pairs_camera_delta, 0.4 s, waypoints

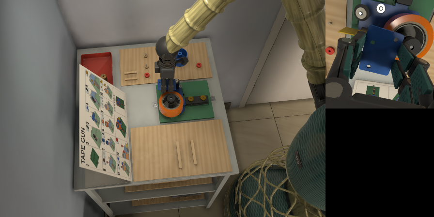R 18 -110 1350, 0 47 88, 2 88 -47, 53. Base. Camera 1286, -1 -46 -89

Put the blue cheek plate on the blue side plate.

position x=+5 y=-30 z=+16 rotation rx=+0.4 ry=-2.2 rz=-4.5 grip=-10
